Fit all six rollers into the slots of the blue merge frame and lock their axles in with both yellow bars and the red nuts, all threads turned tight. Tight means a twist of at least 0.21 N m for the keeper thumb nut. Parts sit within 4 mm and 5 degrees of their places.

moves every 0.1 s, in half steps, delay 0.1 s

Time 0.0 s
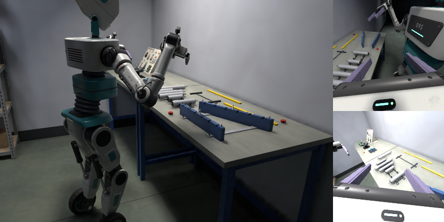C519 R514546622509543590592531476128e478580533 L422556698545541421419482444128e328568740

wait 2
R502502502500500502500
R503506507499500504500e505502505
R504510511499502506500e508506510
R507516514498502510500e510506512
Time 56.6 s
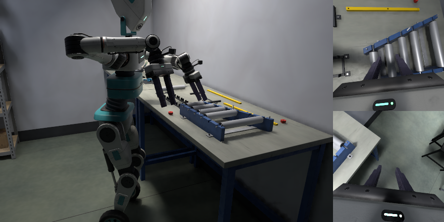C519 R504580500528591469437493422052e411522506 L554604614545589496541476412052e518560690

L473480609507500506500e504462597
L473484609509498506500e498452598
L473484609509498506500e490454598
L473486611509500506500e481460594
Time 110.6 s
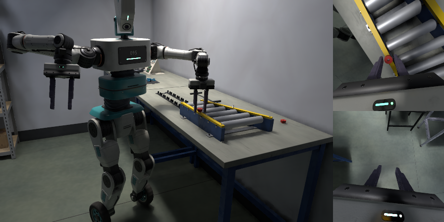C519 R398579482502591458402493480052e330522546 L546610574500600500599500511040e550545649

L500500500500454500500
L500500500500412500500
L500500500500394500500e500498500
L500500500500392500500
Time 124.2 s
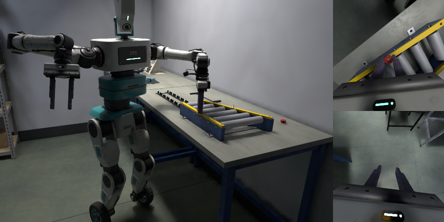C519 R398579483502591458402493480052e330522546 L546611574500600500524500597028e550546649

L500498500500610500500
L500498500500610500500
L500498500500610500500
L500498500500610500500
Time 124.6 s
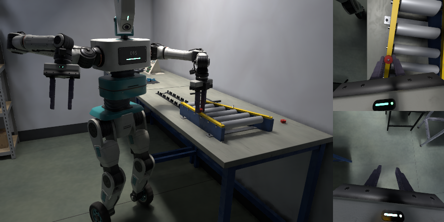C519 R398579482502591458402493480052e330522546 L546611574500600500588500547028e550546649

L500498500500586500500
L500498500500540500500
L500498500500510500500
hold
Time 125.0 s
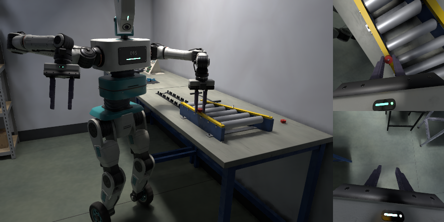C519 R398579482502591458402493480052e330522546 L546611574500600500599500510028e550546649

hold
hold
hold
L500496500
hold
hold
L500496500500500500511
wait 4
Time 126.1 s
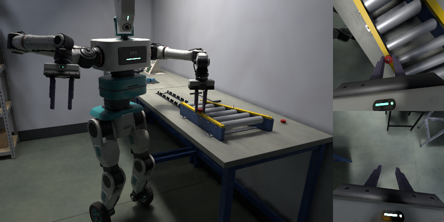C519 R398579482502591458402493480052e330522546 L546611574500600500599500510038e550546649

hold
L500502500500474500500e500496500
L500502500500430500500
L500500502500402500500
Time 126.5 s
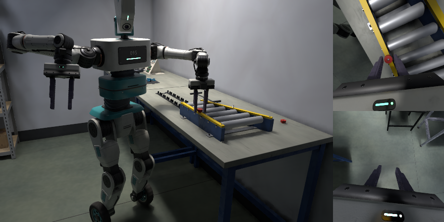C519 R398579482502591458402493480052e330522546 L547610574500600500594500534039e550545649

L500502502500392500500
L500500500500390500500
L500500500500390502500
L500500500500390500500
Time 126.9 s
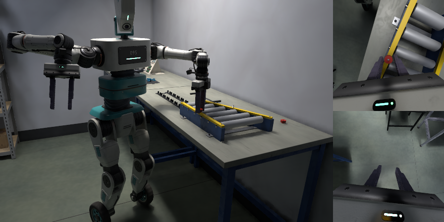C519 R398580483502591458402493480052e330522546 L546610574500600500539500592039e550546649

L500500500500390500500
L500500500500390500500
L500500500500390500500
L500500500500390500500e501496504
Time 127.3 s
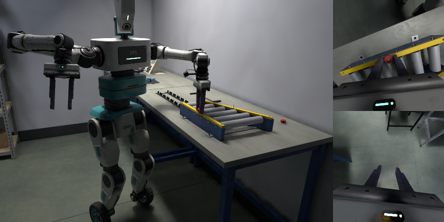C519 R398579482502591458402493480052e330522546 L546610574500600500458500591039e550547649

L500500500500390500500
L500500500500390500500
L500500500498392500500
L500500500498392500500
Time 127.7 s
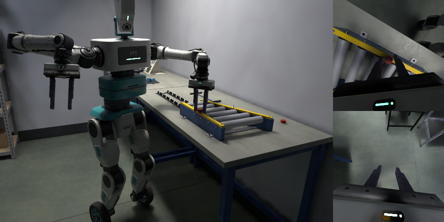C519 R398579482502591458402493480052e330522546 L546611574500600500405500530039e550547649

L500500500500390500500
L500500500500390500500
L500500500500390500500
L500500500500390500500
